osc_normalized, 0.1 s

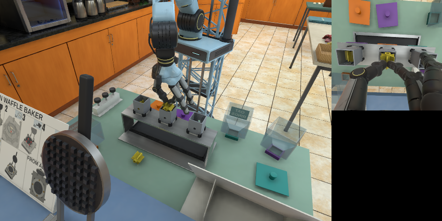R 613 331 261, -12 -3 -99, -27 96 0, 0, tips 0 -11 175, 30 95 176, 0 9 178, -30 99 175. Camera 1123 800 732, -58 -54 -61, -69 72 2

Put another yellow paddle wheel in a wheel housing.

[0.007, -0.001, 0.001, 0.000, 0.000, 0.000, 1.00, 0.000, 0.000, 0.000, 0.000, 0.000, 0.000, 0.000, 0.000, 0.000, 0.000, 0.000, 0.000]
